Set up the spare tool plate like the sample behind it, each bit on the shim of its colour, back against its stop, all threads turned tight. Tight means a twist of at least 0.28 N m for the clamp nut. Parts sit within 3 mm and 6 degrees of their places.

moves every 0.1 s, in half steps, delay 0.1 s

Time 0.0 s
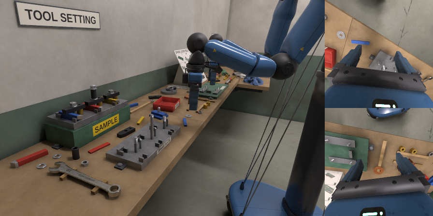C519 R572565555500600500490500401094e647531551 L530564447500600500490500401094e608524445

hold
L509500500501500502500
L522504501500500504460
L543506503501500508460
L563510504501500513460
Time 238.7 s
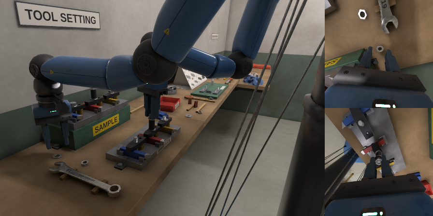C519 R491565417500600500435500576018e566523439 L421581393500600501417500445039e495513365

hold
hold
hold
hold
hold
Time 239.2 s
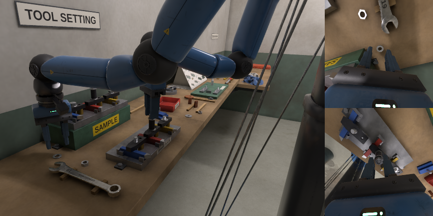C519 R491565417500600500451500587027e566523439 L421581393500600501417500445039e495512365

hold
R501500499500452500500
R501500499500404500500
R500500500500386500500
R500500500500386500500
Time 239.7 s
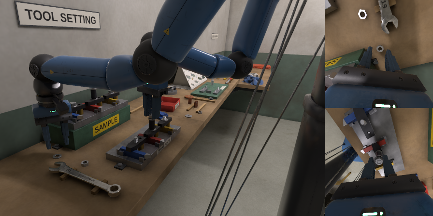C519 R491565416500600500417500556027e566523439 L421581393500600501417500445039e495512365

R500500500500384500500
R500500500500384500500
R500498500500386500500
R501498501500386500500
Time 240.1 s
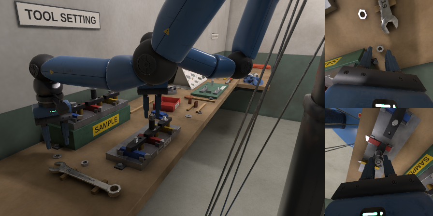C519 R491565416500600500404500472027e566523439 L421581393500600501417500445039e495513365

R500500500500386500500
R500500500500384500500
R500498500500384500500
R501498499500386500500
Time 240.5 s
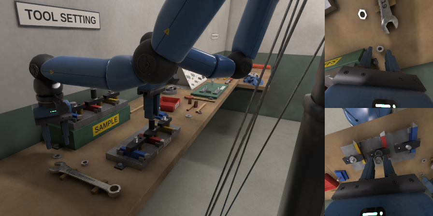C519 R491565417500600500459500409027e566523439 L421581393500600501417500445039e495513365

R501500499500386500500
R501500501500386500500
R501500501500384500500
R500500500500384500500
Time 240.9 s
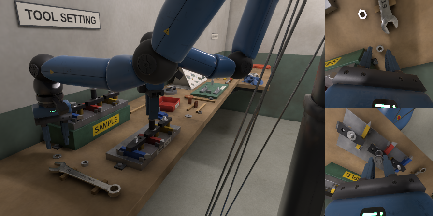C519 R491565417500600500544500410027e566523439 L421581393500600501417500445039e495513365

R500500500500386500500
R500498500500386500500
R500498500500384500500
R500500500500384500500
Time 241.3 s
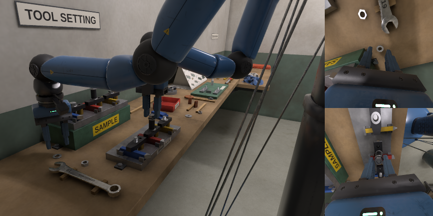C519 R491565417500600500597500476027e566523439 L421581393500600501417500445039e495513365

R500500500500386500500
R501500499499384501500
R501500499499384501500
R500500500500394500486
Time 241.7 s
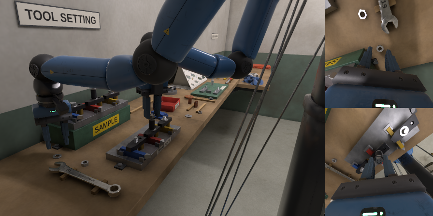C519 R491565416500600500581500559027e566523439 L421581393500600501417500445039e495513365

R500498500500434500500
R500498500500476500500
hold
hold
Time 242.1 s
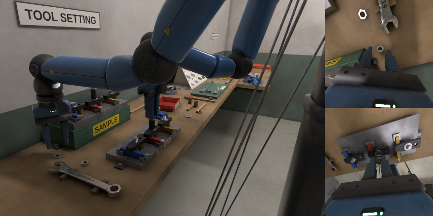C519 R491565417500600500551500586018e566523439 L421581393500600501417500445039e495513365

hold
R500500500500500500492
R500500500500508500500
R500500500500548500500
R500500500500592500500
R500500500500612500500
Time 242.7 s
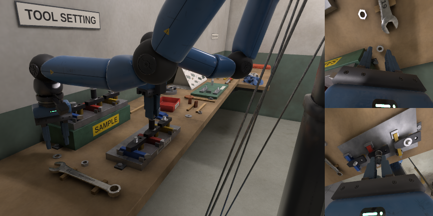C519 R491565417500600500571500570018e566523439 L421581393500600501417500445039e495512365

R500500500500614500500
R500500500500616500500
R500500500500616500500
R500500500500614500500
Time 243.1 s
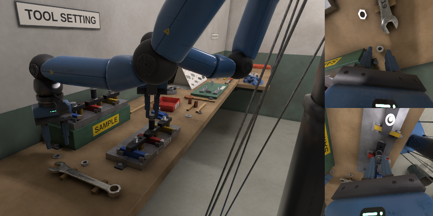C519 R491565417500600500600500491018e566523439 L421581393500600501417500445039e495513365

R500500500500614500500
R500500500500616500500
R500500500500614500500
R500500500500614500500
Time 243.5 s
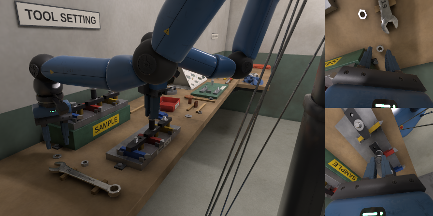C519 R491565417500600500557500418018e566523439 L421581393500600501417500445039e495513365

R500500500500616500500
R500500500500616500500
R500500500500616500500
R500500500500616500500
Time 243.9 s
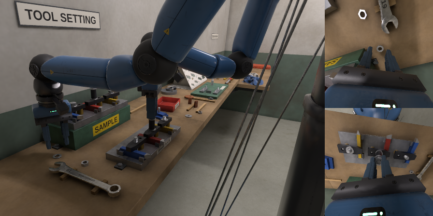C519 R491565417500600500474500403018e566523439 L421581393500600501417500445039e495512365

R501500499500614500500
R501500499500614500500
R501500499500614500500
R500500500500616500500
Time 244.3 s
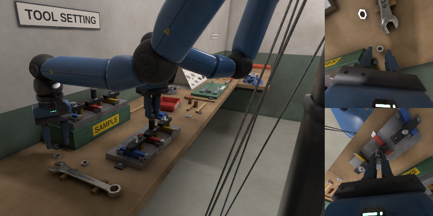C519 R491565417500600500409500457018e566523439 L421581393500600501417500445039e495513365

R499500499499616501500
R499500499499616501500
R499500499500614500500
R499500499500614500500
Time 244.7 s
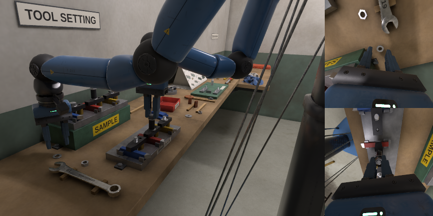C519 R491565417500600500409500542018e566523439 L421581393500600501417500445039e495512365

R499500499499608501510
R499500499499568501509
hold
R499500499500502500500
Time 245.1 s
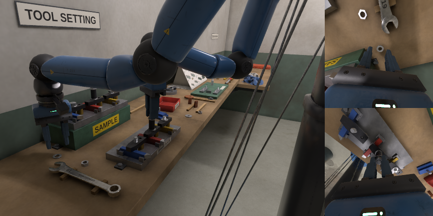C519 R491565417500600500451500587018e566523439 L421581393500600501417500445039e495513365

R499500499500500500500
hold
hold
hold
R503498500500450500500
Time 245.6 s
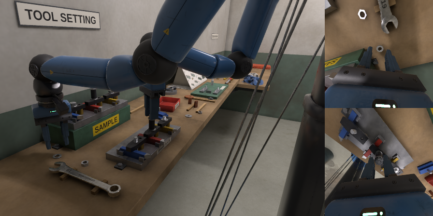C519 R491565416500600500451500587027e566523439 L421581393500600501417500445039e495513365

R501500501500402500500
R500500500500388500500
R500500500500386500500
R500498500500384500500
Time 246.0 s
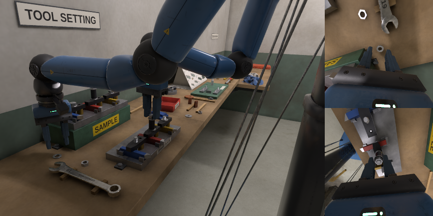C519 R491565417500600500412500547027e566523439 L421581393500600501417500445039e495513365

R500500500500384500500
R500500500500386500500
R500500500500386500500
R500498500500384500500
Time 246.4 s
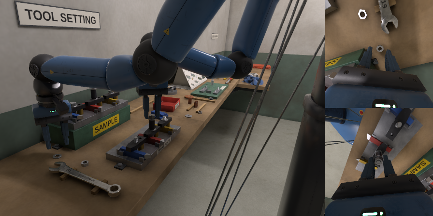C519 R491565417500600500407500462027e566523439 L421581393500600501417500445039e495513365

R500498500500384500500
R500500500500386500500
R501500499500386500500
R501500499500386500500
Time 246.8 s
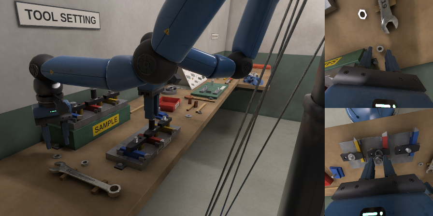C519 R491565417500600500469500405027e566523439 L421581393500600501417500445039e495513365

R500500500500384500500
R501500501500384500500
R500498500500386500500
R500498500500386500500
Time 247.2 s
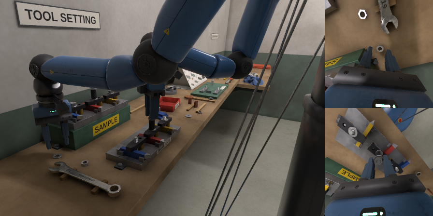C519 R491565417500600500554500416027e566523439 L421581393500600501417500445039e495513365

R500500500500386500500
R500500500501384501500
R500500500501384501500
R501500499500386500500
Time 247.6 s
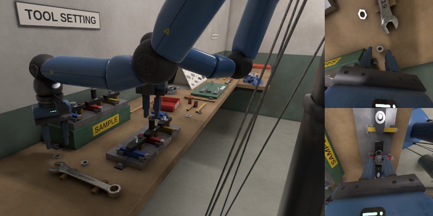C519 R491565417500600500599500486027e566523439 L421581393500600501417500445039e495513365

R501500499500384500500
R500498500500384500500
R501498501500392500473
R500500500500434500500
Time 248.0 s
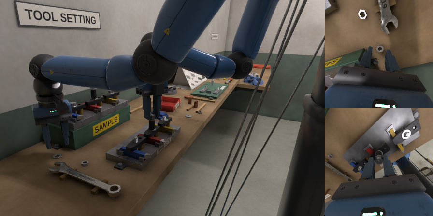C519 R491565416500600500574500567027e566523439 L421581393500600501417500445039e495513365

R500500500500478500500
hold
hold
hold
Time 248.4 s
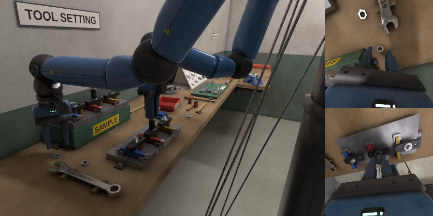C519 R491565417500600500551500586018e566523439 L421581393500600501417500445039e495513365

hold
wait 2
R500500500500544500500
R500500500500586500500
R500500500500600500500
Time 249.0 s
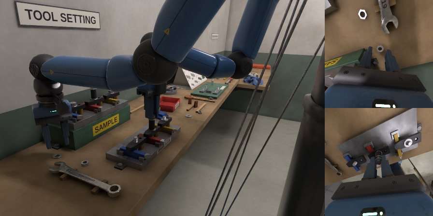C519 R491565417500600500569500572018e566523439 L421581393500600501417500445039e495513365

R499500499500602500500
R499500499500604500500
R499500499500604500500
R499500499500602500500
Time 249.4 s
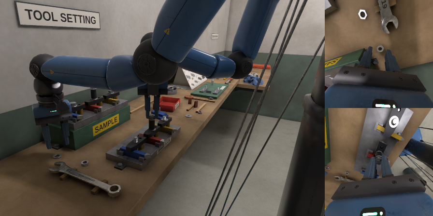C519 R491565417500600500600500503018e566523439 L421581393500600501417500445039e495512365

R499500499500602500500
R499500499500604500500
R499500499500604500500
R499500499500602500500
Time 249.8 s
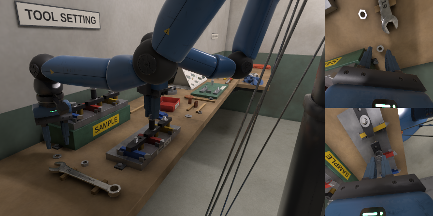C519 R491565417500600500573500431018e566523439 L421581393500600501417500445039e495513365

R499500499500602500500
R499500499500604500500
R499500499500604500500
R499500499500602500500
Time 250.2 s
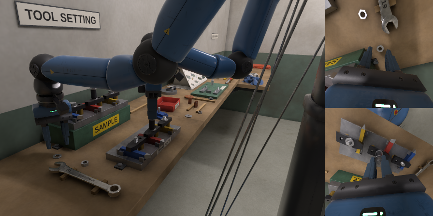C519 R491566417500600500503500400018e566523439 L421581393500600501417500445039e495513365

R499500499500602500500
R499500499500604500500
R499500499500604500500
R499500499500602500500
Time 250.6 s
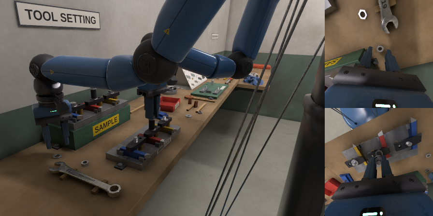C519 R491566417500600500432500427018e566523439 L421581393500600501417500445039e495513365

R499500499500602500500
R500500500500604500500
R500500500500600500500
R500500500500580500500
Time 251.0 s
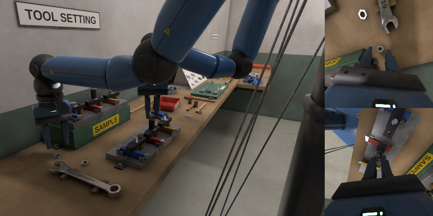C519 R491566417500600500400500495018e566523439 L421581393500600501417500445039e495513365

R500500500500562500500
R500500500500554500500
R500500500500550500500
R500500500500532500500
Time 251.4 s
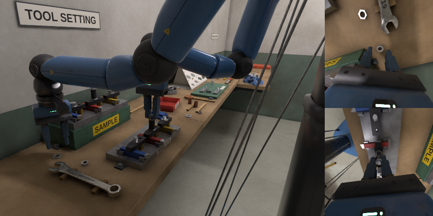C519 R491566417500600500408500540018e566523439 L421581393500600501417500445039e495513365

R500500500500514500500
R500500500500498500500
hold
hold
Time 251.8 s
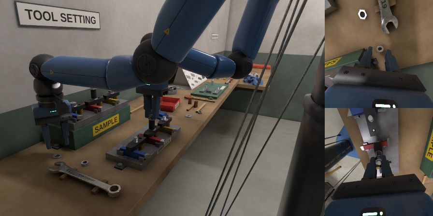C519 R491566417500600500411500546018e566523439 L421581393500600501417500445039e495513365

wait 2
R500500500500516500500
R500500500500528500500
R500500500500524500500
R500500500500514500500
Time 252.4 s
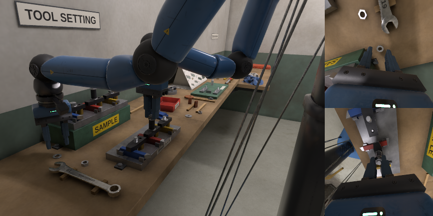C519 R491566417500600500415500552018e566523439 L421581393500600501417500445039e495513365

hold
hold
R500500500500506500510
R500500500500506500508
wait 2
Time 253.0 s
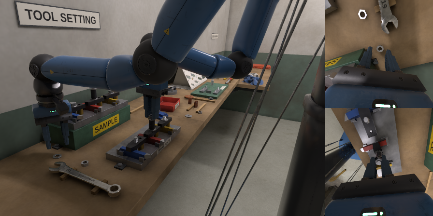C519 R491566416500600500417500556018e566523439 L421581393500600501417500445039e495513365

hold
hold
hold
hold
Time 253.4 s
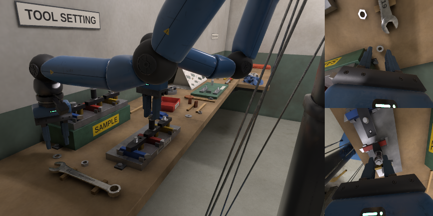C519 R491566417500600500418500557026e566523439 L421581393500600501417500445039e495513365

R501486501 L496512501
R503472503500498503500 L493526504
R513466519499494504500 L490538504
R526468538500488503500 L487544504
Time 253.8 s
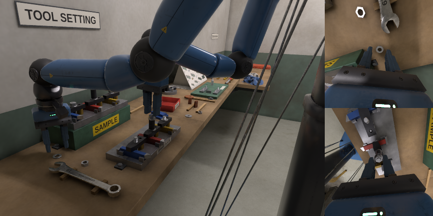C519 R492562417499600500418499557026e566523439 L420585393500600500417500445039e494512365

R545484565500476500500 L493536504
R559504585500468500500 L499522501499500501482
R567516597501460499500
R570518600503456497500 L501500501
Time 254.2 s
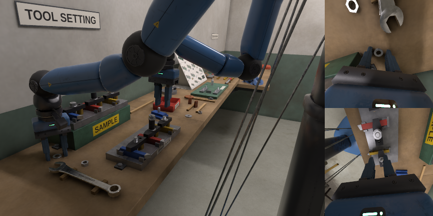C519 R502560433498600499408498540026e577525444 L418592394500600500417500445038e490509367

R571518601503452497500
R570520600501450499500 L500500500500500500493
R568520598501450499500
R570520600501450499500
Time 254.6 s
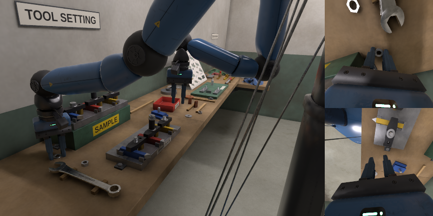C519 R517564454499600499400499504026e593525445 L418592394500600500417500445025e490509367

R570520603501448499500
R570522603503450500500
R568522601503452500500
R567520600503456497500
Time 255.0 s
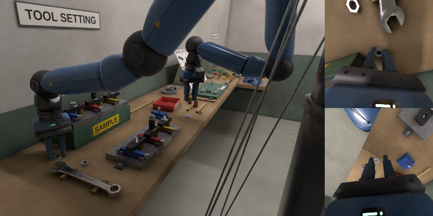C519 R533568476499600499406499467026e601524438 L418592394500600500417500445025e490509367

R564522594503462497500
R556526583503468500500
R542536563501478499500
R526542541501486499500
